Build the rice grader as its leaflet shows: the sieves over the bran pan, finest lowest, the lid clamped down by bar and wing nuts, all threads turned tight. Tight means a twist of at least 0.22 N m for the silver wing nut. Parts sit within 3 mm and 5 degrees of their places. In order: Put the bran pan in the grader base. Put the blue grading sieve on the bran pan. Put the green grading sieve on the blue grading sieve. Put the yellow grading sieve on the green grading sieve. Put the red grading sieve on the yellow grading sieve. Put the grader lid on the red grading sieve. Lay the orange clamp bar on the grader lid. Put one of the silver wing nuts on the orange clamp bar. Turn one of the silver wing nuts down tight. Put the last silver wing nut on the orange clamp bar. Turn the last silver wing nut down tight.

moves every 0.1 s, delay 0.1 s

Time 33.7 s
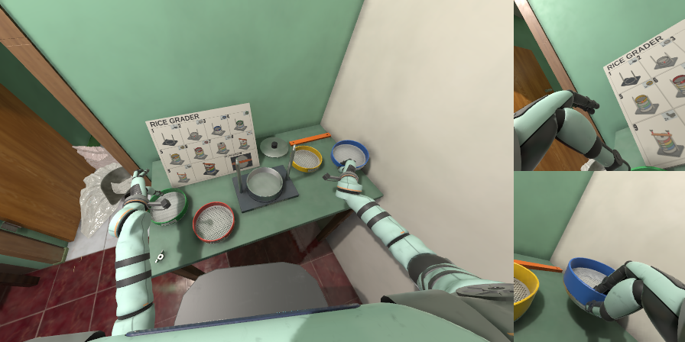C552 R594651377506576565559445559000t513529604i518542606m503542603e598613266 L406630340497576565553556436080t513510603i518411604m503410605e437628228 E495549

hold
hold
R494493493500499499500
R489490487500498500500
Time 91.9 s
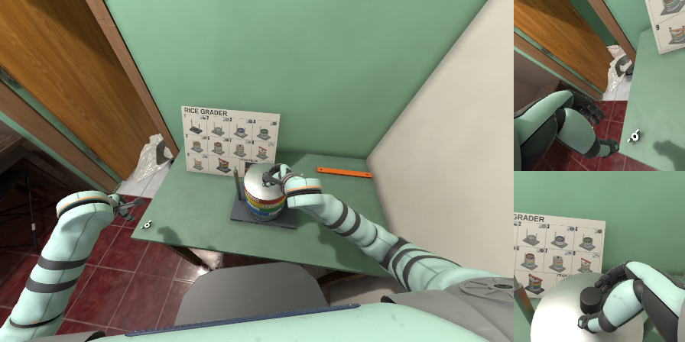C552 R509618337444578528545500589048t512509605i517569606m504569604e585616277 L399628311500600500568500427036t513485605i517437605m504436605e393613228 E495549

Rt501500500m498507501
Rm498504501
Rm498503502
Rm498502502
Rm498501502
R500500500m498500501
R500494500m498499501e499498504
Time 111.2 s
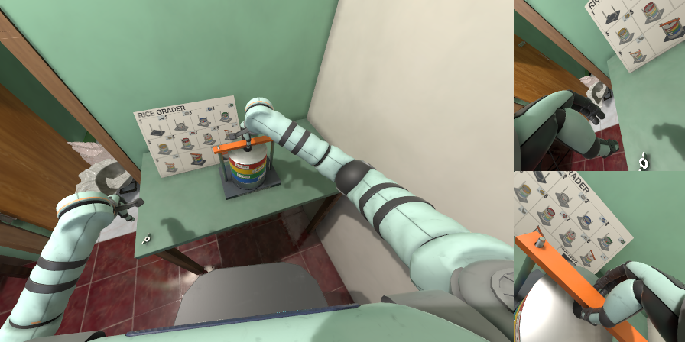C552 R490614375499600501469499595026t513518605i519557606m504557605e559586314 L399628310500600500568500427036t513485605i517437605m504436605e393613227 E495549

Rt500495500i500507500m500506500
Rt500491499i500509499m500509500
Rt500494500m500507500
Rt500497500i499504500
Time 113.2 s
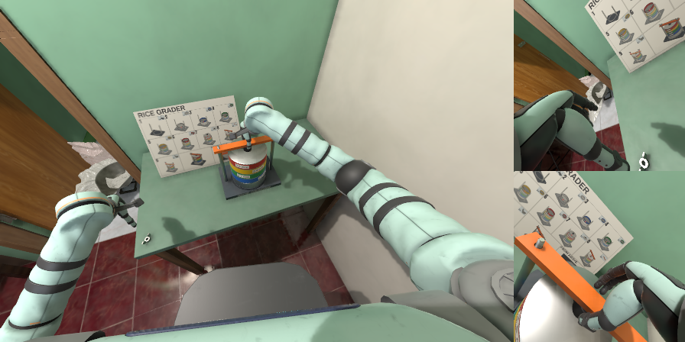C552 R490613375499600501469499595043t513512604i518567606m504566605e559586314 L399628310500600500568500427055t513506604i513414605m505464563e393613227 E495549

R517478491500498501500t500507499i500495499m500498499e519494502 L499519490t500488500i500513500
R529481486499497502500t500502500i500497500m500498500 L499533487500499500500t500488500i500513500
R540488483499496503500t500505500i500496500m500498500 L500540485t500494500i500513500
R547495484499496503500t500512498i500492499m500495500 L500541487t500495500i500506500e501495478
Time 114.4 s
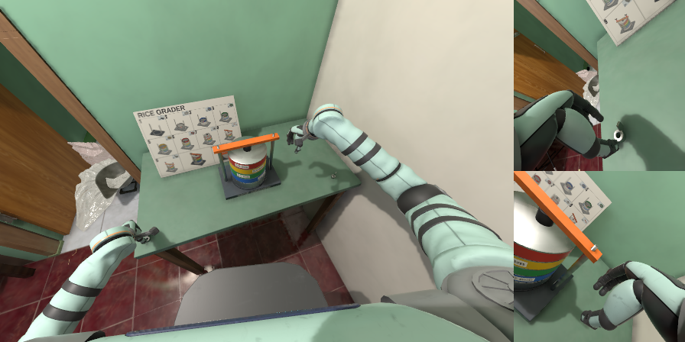C552 R537619374498600500468499595035t512516604i518564605m504564605e595591299 L397657302500600500569500428019t513483604i513439605m505464562e394611213 E495549

R516514507500502499500 Lt500502500i500497500m500500501
R510507503
R505501501
hold
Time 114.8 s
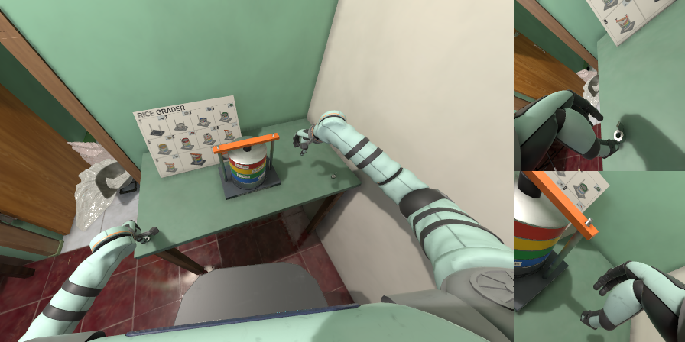C552 R542624376499600500469500595035t512516604i518564605m504564605e595592297 L397657302500600500569500428022t513485604i513437605m505464563e394611212 E495549

hold
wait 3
R499499499
hold
R499498499
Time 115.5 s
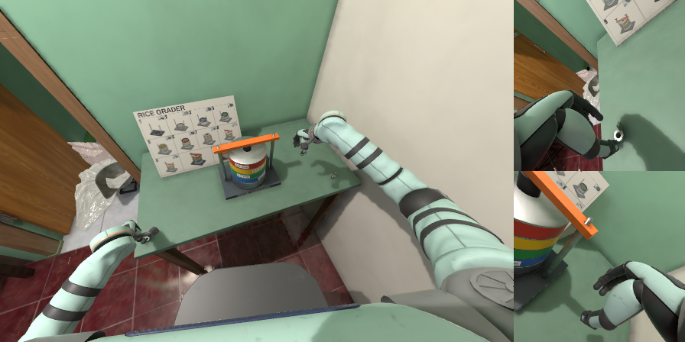C552 R542624376499600500469500595035t512516604i518564605m504564605e595592298 L397657302500600500569500428022t513485604i513436605m505464563e394611212 E495549

hold
hold
L500506499
L500513500
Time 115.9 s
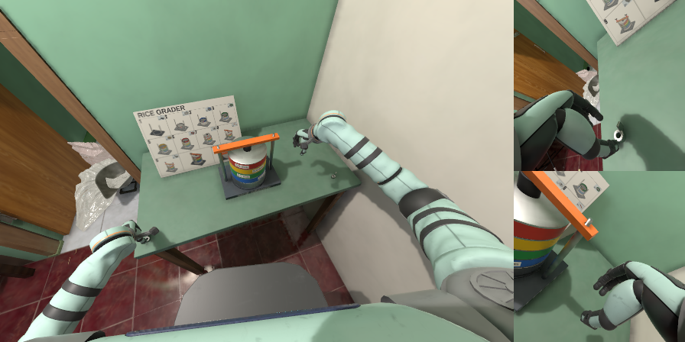C552 R541624376499600500469500595035t512516604i518564605m504564605e595592298 L397657302500600500569500428022t513485604i513436605m505464563e394611212 E495549

L500516500
L500515499
L500513499
L501510499
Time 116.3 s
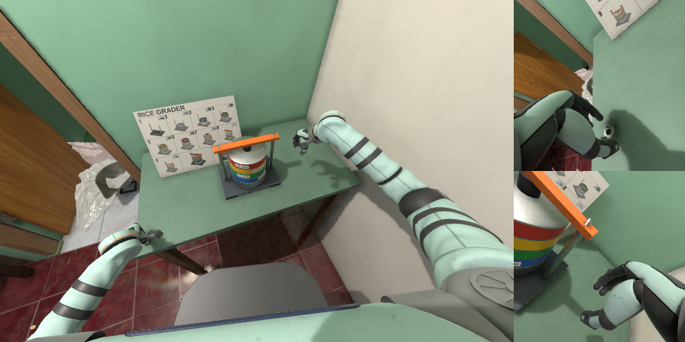C552 R541624376499600500469500595035t512516604i518564605m504564605e595592298 L397665302500600500569500428022t513485604i513436605m505464563e395612213 E495549

L501506499
L500503499
hold
hold
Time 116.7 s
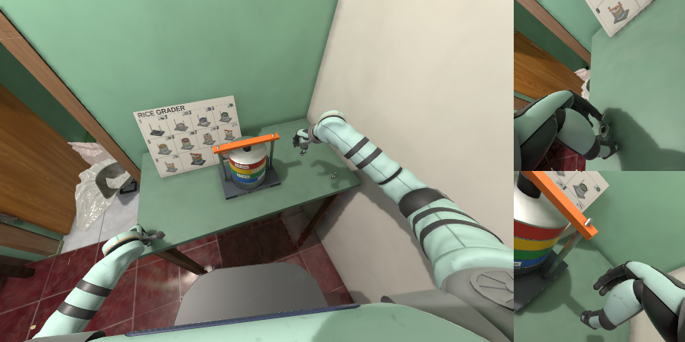C552 R541624376499600500469500595035t512516604i518564605m504564605e595592298 L397667302500600500569500428022t513485604i513436605m505464563e395612213 E495549

hold
L500500499i500500501
L500498499t500497501i500502501
Lt500495500i500504500
Lt500495500i500506500
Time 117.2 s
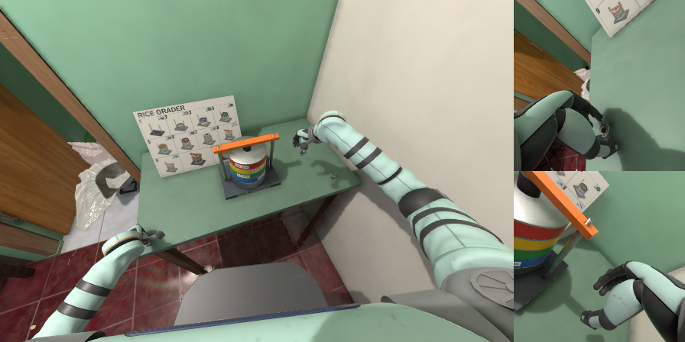C552 R541624376499600500469500595035t512516604i518564605m504564605e595592298 L397667302500600500569500428021t513484605i513437606m505464563e395612213 E495549

Lt500495500i500507500
Lt500496500
Lt500496500i500506500
L500499499t500496500i500507500
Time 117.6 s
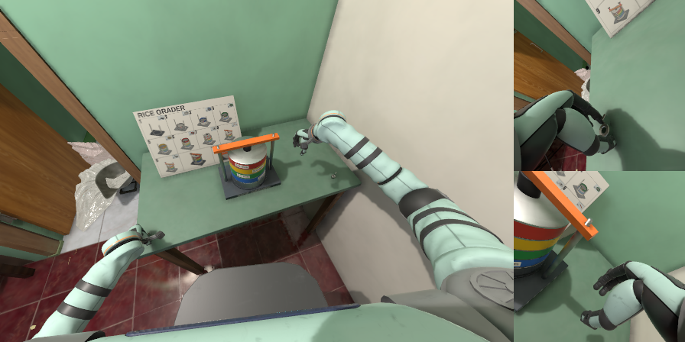C552 R541624376499600500469500595035t512516604i518564605m504564605e595592298 L397666302500600500569500428012t513478605i513443606m505464563e395612213 E495549

Lt500496500i501507500
Lt500496500i501508499
Lt500496500i501508499
Lt500497499i500506498m500500499
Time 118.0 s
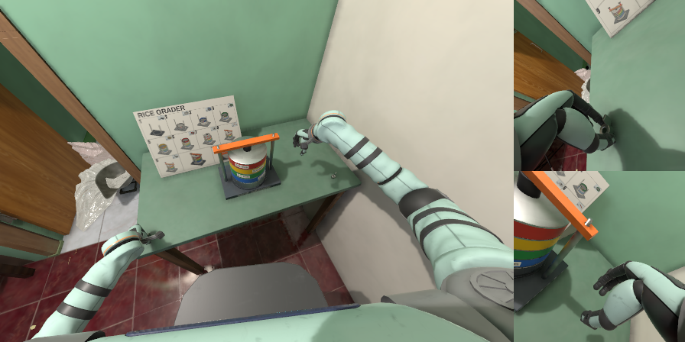C552 R541624376499600500469500595035t512516604i518564605m504564605e595592298 L397666302500600500569500428007t513476605i513448606m505464563e395612213 E495549

Lt500492498i501509497m500500498
L500499499t501487496i502513495m500500497
hold
L500498499t501486496i502513496m500500497
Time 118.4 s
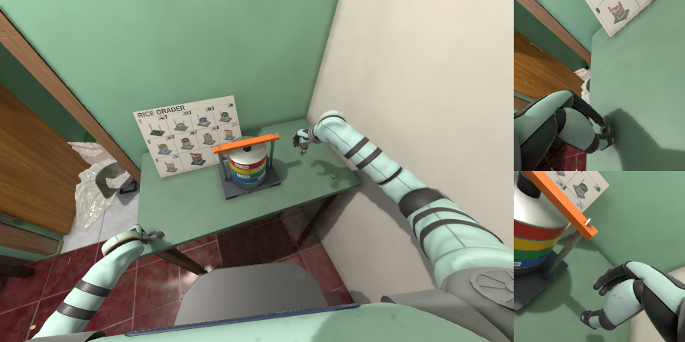C552 R541624376499600500469500595035t512516604i518564605m504564605e595592298 L397666302500600500569500428006t513475605i513450606m505463561e395612213 E495549

L500494499
L501488499t502486496m500500497e496497500
L501480499
L500474500
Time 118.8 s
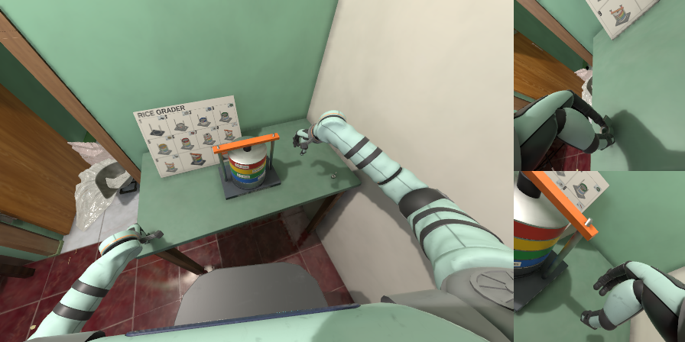C552 R541624376499600500469500595035t512516604i518564605m504564605e595592298 L397663302500600500569500428005t512475605i513450606m505463558e395612213 E495549

L500477500t502487496m500500497
L500483499
L500491499
L500496499m500500498
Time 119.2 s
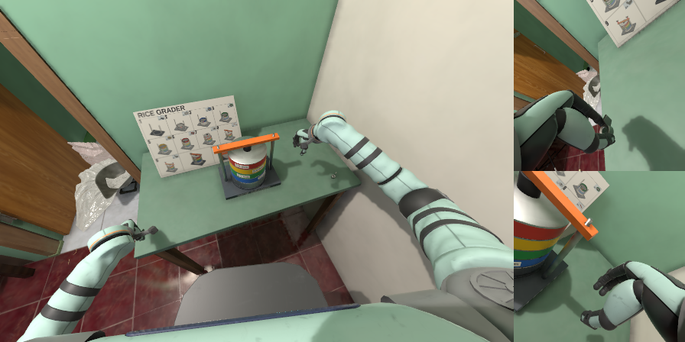C552 R541624376499600500469500595035t512516604i518564605m504564605e595592298 L397655302500600500569500428005t513475604i513450606m505463555e394611212 E495549

hold
hold
L505493503m500499499
L512486508
L520482517e510512523
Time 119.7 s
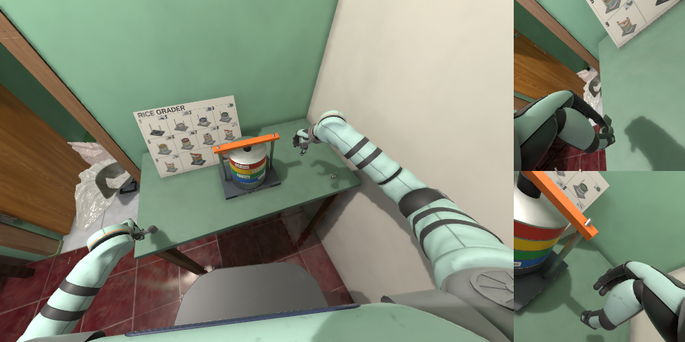C552 R541624376499600500469500595035t512516604i518564605m504564605e595592298 L398654303500600500569500428005t513475604i513450606m505463553e394612213 E495549

L527479526e516517534
L530478533e523519544
L530479538e526518550
L528480542e526512553
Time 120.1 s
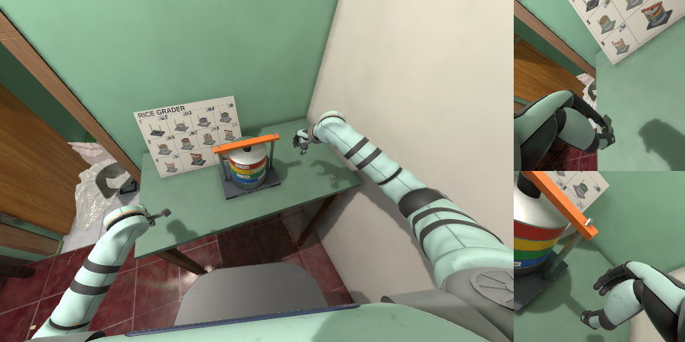C552 R541624376499600500469500595035t512516604i518564605m504564605e595592298 L408646314500600500569500428006t513475604i513450606m505462553e401619227 E495549

L525482544e524505554
L520483547e520498553
L516484549e516492552
L514486549e513487550
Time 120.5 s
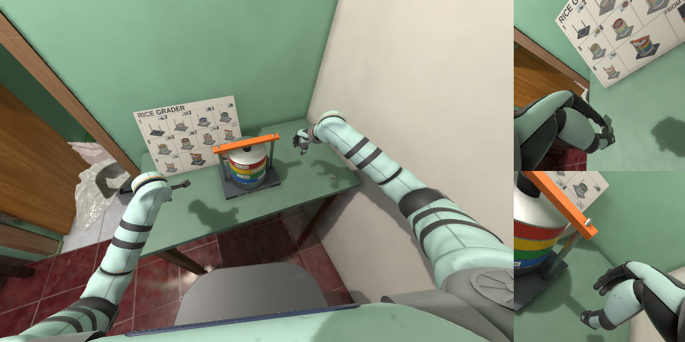C552 R541624376499600500469500595035t512516604i518564605m504564605e595592297 L419638333500600499569500428006t513475604i513450606m505462553e412621251 E495549

L512486550e510482548
L511486550e509478547
L511485550e509474545
L512484549e511470544
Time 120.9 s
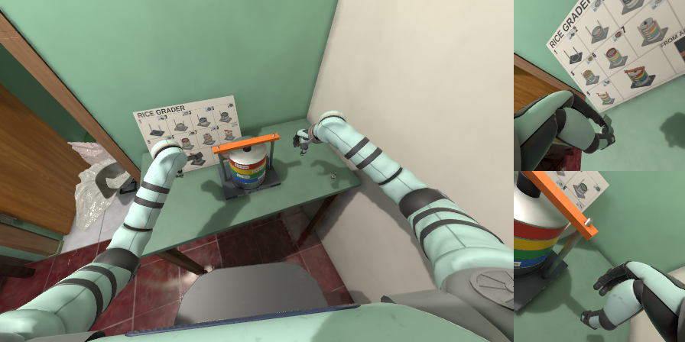C552 R541624376499600500469500595035t512516604i518564605m504564605e595592297 L425632356500600499569499428006t513475604i513450606m505462553e418614273 E495549

L514482547502500499500e513467542
L520477541e518466538
L526472532e523468533
L534468515e525478522
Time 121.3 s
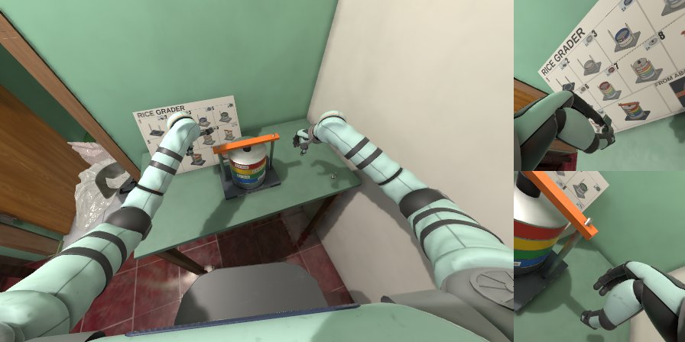C552 R541624376499600500469500595035t512516604i518564605m504564605e595592297 L433625377500600499569499428006t513475604i513450606m505462553e425600291 E495549

L538466498
L539467484
L538470476
L534475473
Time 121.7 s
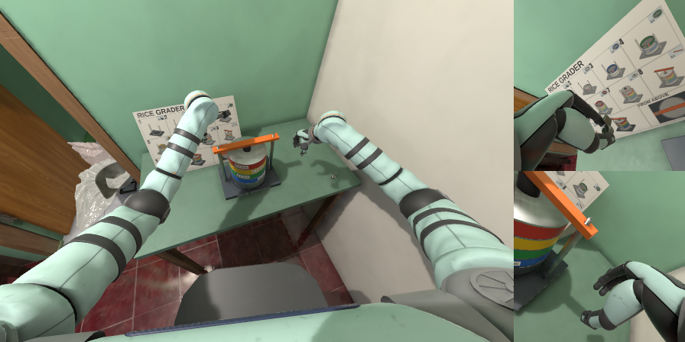C552 R541624376499600500469500595035t512516604i518564605m504564605e595592297 L449611378500600500569500428006t513475604i513450606m505462553e437595296 E495549

L530479473500499500500e525504495
L521490479e512503496
L511500487e505503497
L503502494
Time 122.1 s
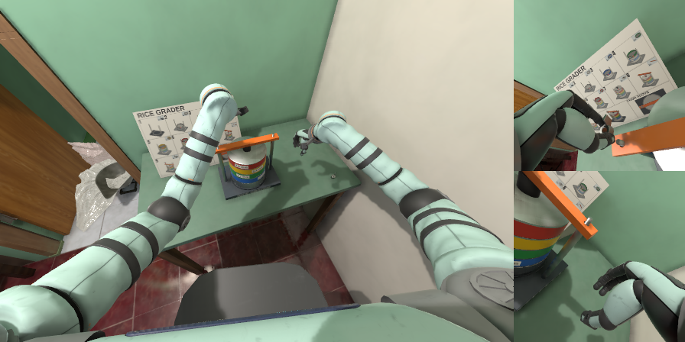C552 R541624376499600500469500595035t512516604i518564605m504564605e595592297 L462603368500600501570501428006t513475604i513450606m505462553e447598294 E495549

hold
L499499498
hold
hold
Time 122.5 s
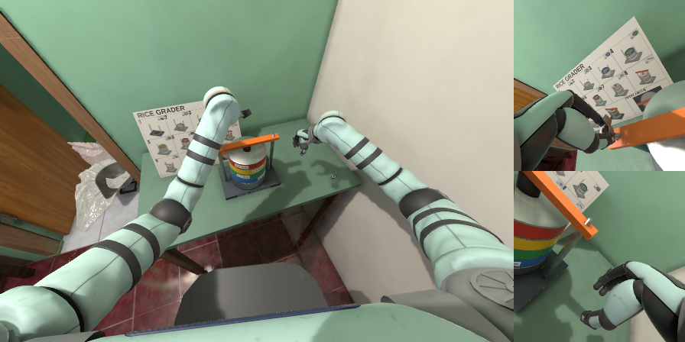C552 R541624376499600500469500595035t512516604i518564605m504564605e595592297 L463604366500600501570500428006t513475604i513450606m505462553e448598293 E495549

L499501498
L499504498499500500500e493500502
L499506498e491499502
L499507499e492500501
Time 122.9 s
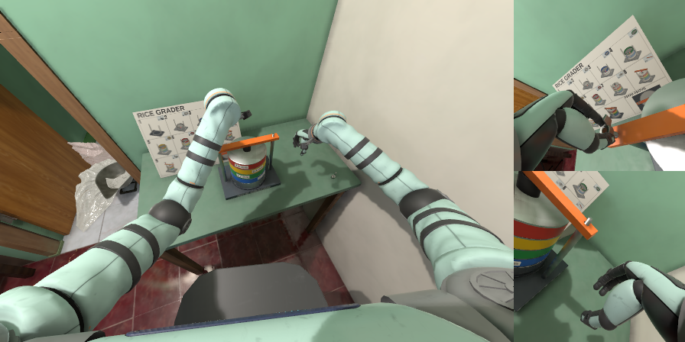C552 R541624376499600500469500595035t512516604i518564605m504564605e595592297 L463605366500600500570500428006t513475604i513450606m505462553e447598293 E495549

L499506499e493500500
L499506498500503500500
L499503498500516500500
L500500499500529500500e459499502
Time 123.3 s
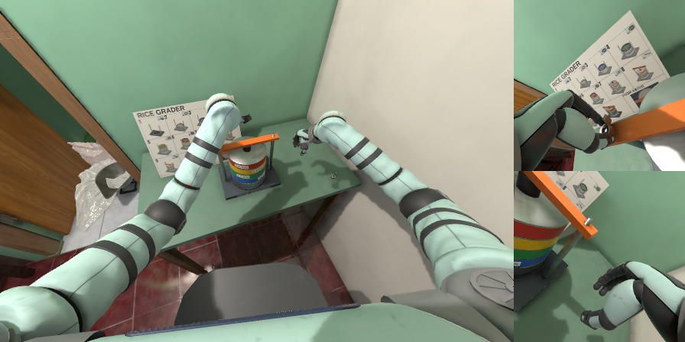C552 R541624376499600500469500595035t512516604i518564605m504564605e595592297 L463608366500600500569500427006t513474604i513450606m505462553e444599293 E495549

L500499499500535499500
L499499498500537499500
L500500499500537499500
L500500499499535499500
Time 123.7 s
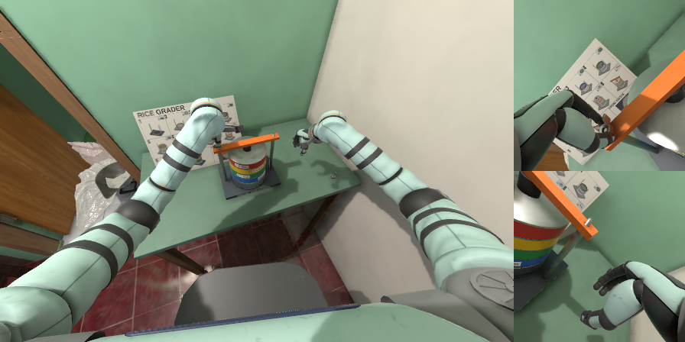C552 R541624376499600500469500595035t512516604i518564605m504564605e596592297 L464608366499600500520500402006t515474604i513450606m505462553e423597293 E495549

L500499499500522499500t498488497e480493499
L500499499500508499500
hold
hold
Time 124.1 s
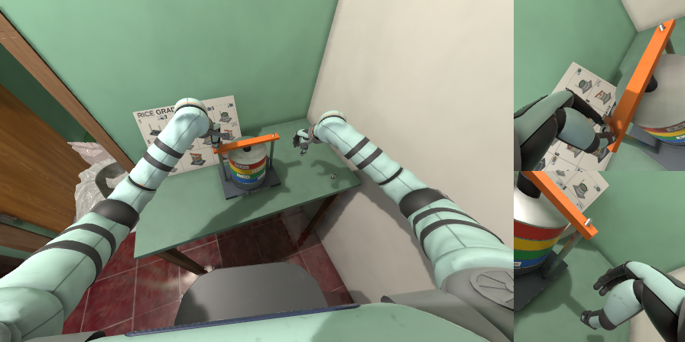C552 R541624376499600500469500595035t512516604i518564605m504564605e595592297 L464608366500600500494500400006t514475605i513450606m505462553e418596292 E495549

Lt499493498i501507498
Lt501500500i500499500
Lt501501500
Lt501502500i500498500
Lt500502500i500498500
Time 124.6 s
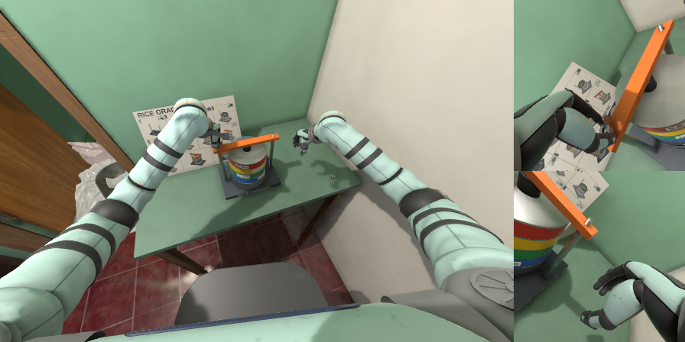C552 R541624376499600500469500595035t512516604i518564605m504564605e595592297 L464608366500600500493500400009t514477605i513447606m505462553e417596292 E495549

Lt500503500i500498500
Lt499508500i499491499m500501503
Lt499512500i500487499m500502504
Lt499509500m500501506
Lt499504500m500500505
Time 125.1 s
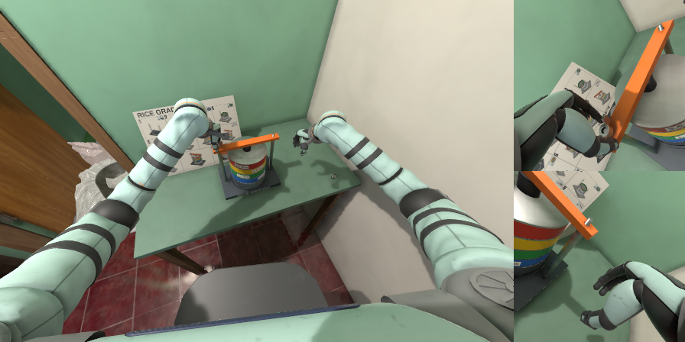C552 R541624376499600500469500595035t512516604i518564605m504564605e595592297 L464608366500600500493500400021t514485605i512438606m505464556e417596292 E495549

Li500498500m500500505
Lm500500504
L499496496t500504500i500496500
L498492490
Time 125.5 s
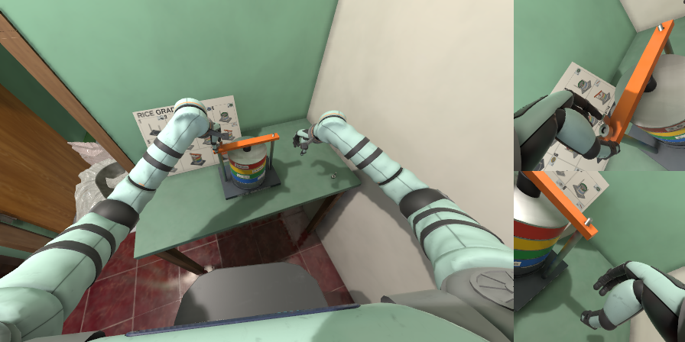C552 R541624376499600500469500595035t512516604i518564605m504564605e595592297 L464608366500600500493500400025t513487605i513434605m505464562e417596292 E495549

L503492486i500497500
L512496486500498500500
L514498485
L508498481500498500500
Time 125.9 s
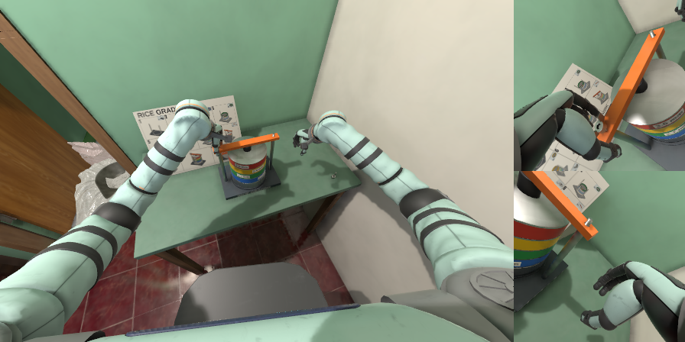C552 R541624376499600500469500595035t512516604i518564605m504564605e596592297 L467606361500600500495500400032t513491605i512429605m505464562e418597291 E495549

L499498479500497500500
L490499481i501504500
L483499489499498500500i501505500
L479499498499497501500i500506500
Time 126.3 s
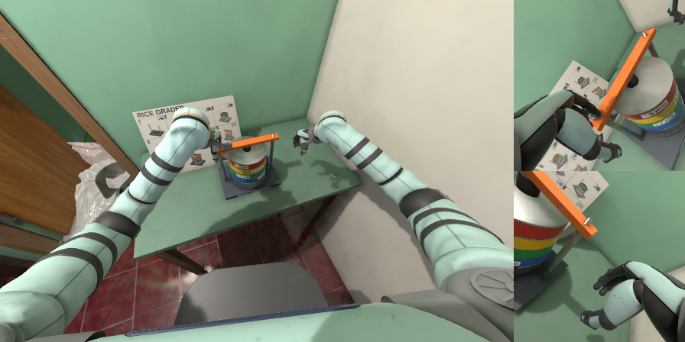C552 R541624376499600500469500595035t512516604i518564605m504564605e595592297 L465606353500600500498500400033t513491605i513427605m505464562e417601288 E495549

L481499507500497501500i499505500
L487499516500498500500i499503500
L496499520500498500500i499500500
L506499519500497500500i499497500
